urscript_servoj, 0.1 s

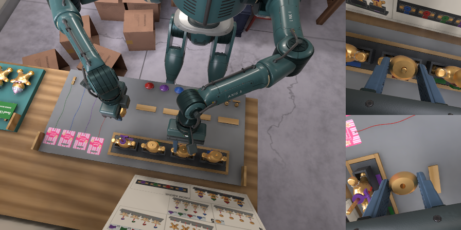R joints 105 42 -106 87 99 -86 -47, 522 -244 129, 1 -4 -100, -100 0 -1, 44. L joints 96 5 -99 63 78 -75 -118, 615 -3 121, 39 3 -92, 1 -100 -2, 44. Torso joints 330. Base. Camera 733 -22 746, -35 -6 -94, -17 98 1
servoj([1.8296, 0.7371, -1.8536, 1.5146, 1.7288, -1.4963, -0.8235]) # right
rq_move(154) # right
servoj([1.6735, 0.0826, -1.7216, 1.1071, 1.3653, -1.3113, -2.0644]) # left
rq_move(154) # left
set_torso([0.330])
set_base([0.000, 0.000, 0.0000])

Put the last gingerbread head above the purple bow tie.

servoj([1.8258, 0.7375, -1.8482, 1.5117, 1.7296, -1.5004, -1.2189]) # right
rq_move(176) # right
servoj([1.6736, 0.0815, -1.7205, 1.1040, 1.3682, -1.3124, -2.0674]) # left
rq_move(176) # left
set_torso([0.329])
